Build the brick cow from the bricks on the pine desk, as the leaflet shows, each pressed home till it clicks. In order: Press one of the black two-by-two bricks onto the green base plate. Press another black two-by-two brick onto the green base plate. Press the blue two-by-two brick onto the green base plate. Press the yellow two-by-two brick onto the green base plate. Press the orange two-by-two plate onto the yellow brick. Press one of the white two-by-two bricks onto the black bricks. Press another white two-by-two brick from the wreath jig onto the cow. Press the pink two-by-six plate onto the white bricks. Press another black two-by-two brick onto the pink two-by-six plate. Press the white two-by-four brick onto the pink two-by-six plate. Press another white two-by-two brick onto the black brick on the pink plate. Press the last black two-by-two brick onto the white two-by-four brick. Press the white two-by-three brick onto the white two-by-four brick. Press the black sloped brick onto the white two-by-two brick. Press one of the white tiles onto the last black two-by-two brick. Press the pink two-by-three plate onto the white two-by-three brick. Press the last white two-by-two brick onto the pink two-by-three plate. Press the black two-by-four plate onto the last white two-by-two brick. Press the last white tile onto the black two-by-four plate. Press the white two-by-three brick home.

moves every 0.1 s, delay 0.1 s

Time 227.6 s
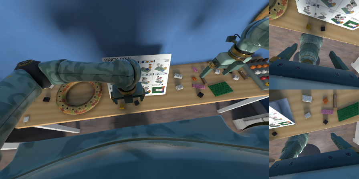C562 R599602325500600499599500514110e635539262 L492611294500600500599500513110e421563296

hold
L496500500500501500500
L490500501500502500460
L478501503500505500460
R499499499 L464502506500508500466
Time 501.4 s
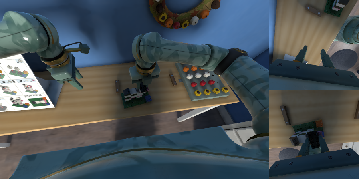C562 R508603309499600500596501527031e580562309 L439590306500600500529500404047e377537270

R500510499
R500511500
R500510500
R500506500
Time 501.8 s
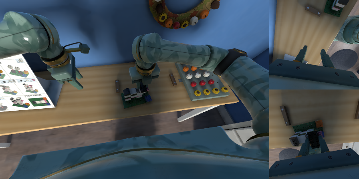C562 R508603309499600500596501527031e580562309 L439590306500600500529500404047e377537271

R500502499
R500501499
Re499505498
L500499499
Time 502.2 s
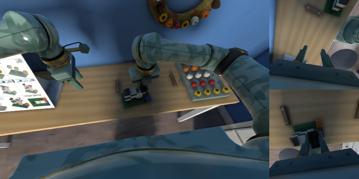C562 R508603308499600500596501527031e580562309 L439590306500600500529500404047e378536270

hold
R500501500499500500510
hold
hold
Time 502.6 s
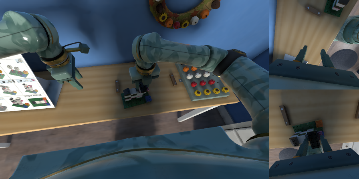C562 R508604309500600499596501527041e580563309 L439590306500600500529500404047e377536270

R500500499
R500499499
R500494499
R500488500500500500506
R499482506
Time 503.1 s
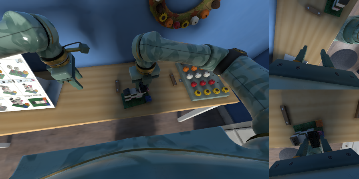C562 R508601308499600499596501527045e580561309 L439590306500600500529500404047e377536270

R498480514
R496487526
R494496537e490502502
R493504547501500500500e485511500
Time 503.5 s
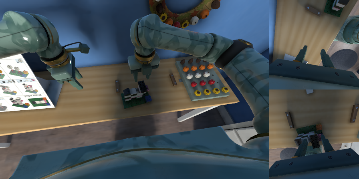C562 R506596319500600499596501527047e577557312 L439590306500600500529500404047e377536270

R492511553e480514499
R492517555e475515498
R492520555501501500500e471516498
R492523552
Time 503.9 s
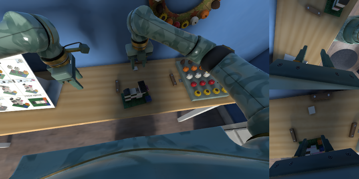C562 R503602343500600498596500527047e566562311 L439590306500600500529500404047e377536270

R493526547
R495525537
R497525525
R498523515
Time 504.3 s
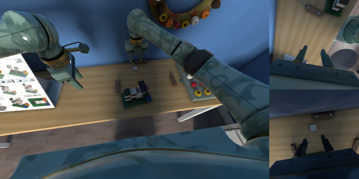C562 R500612357500600498596500526047e555564311 L439590306500600500529500404047e378536270

R499519508502501500500
R500514504
R500509501
R500505499
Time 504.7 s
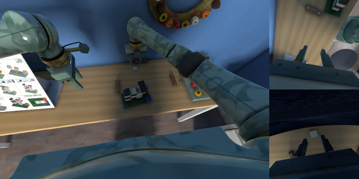C562 R500620361500600499597500526047e551566309 L439590306500600500529500404047e377536270

hold
hold
hold
hold
R500506500
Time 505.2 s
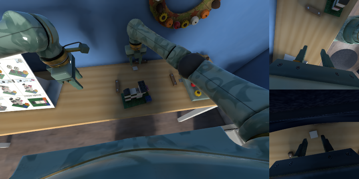C562 R500620361500600500597500526047e551567309 L439590306500600500529500404047e377536270

R500514500
R499521500
R499524500501499500500
R500520500
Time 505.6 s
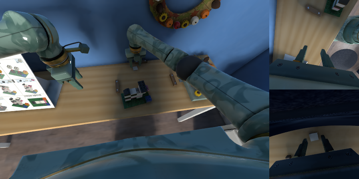C562 R500629361500600500597500526047e549569308 L439590306500600500529500404047e377536270

R500513500
R500506500
hold
hold
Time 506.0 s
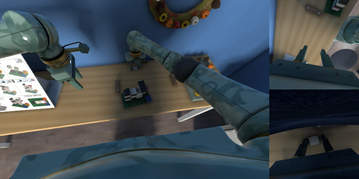C562 R500632361500600500596500527047e548570307 L439590306500600500529500404047e377536270

R500500499500500500460
R500500499500500500460
R501500500500500500464
hold
hold
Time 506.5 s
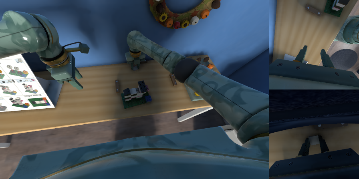C562 R500632361500600500596500527031e548570307 L439590306500600500529500404047e378536270

hold
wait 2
R500494499
R500486498
R501473495
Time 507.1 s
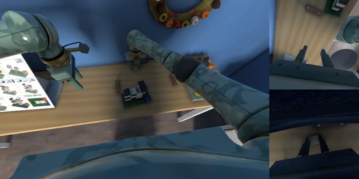C562 R500630360500600500596500526031e549570307 L439590306500600500529500404047e378536270

R501464489
R503461480
R505462470
R507464460
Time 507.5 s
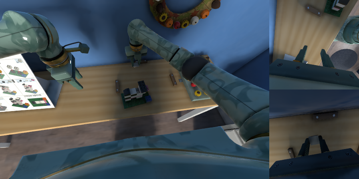C562 R501614353500600501596500526031e559569308 L439590306500600500529500404047e378536270

R507466452
R508469447498499499500
R509473444
R509478446
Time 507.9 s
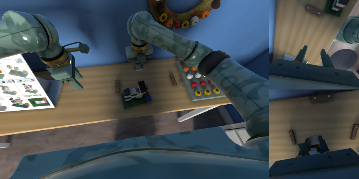C562 R504600332500600502596500527031e572562310 L439590306500600500529500404047e377536270

R508482450
R507487458e511486502
R505491466e507492500
R504497474
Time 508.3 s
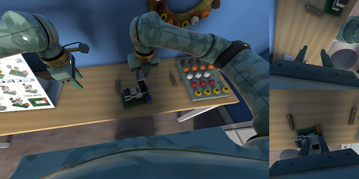C562 R507594314500600501596500527031e578556311 L439590306500600500529500404047e377536270

R503502481
R501507490
R500509496
R500508498
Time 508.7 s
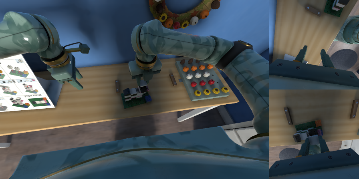C562 R508597309500600500596500527031e579558311 L439590306500600500529500404047e378537270

R500505499
hold
hold
R500500500
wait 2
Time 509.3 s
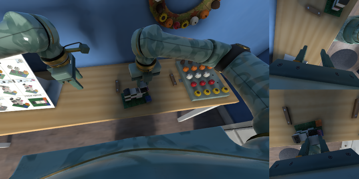C562 R508599309500600500596500527031e579559310 L439590306500600500529500404047e378537270

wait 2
R501502499
R501505499
R500505499
R500504500
R500503500
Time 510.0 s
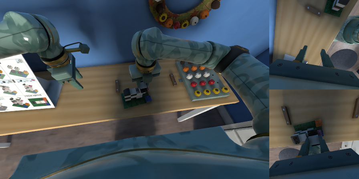C562 R508600309500600500596500527031e579561310 L439590306500600500529500404047e377537270

R500502500
hold
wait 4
R500505500
R500508499
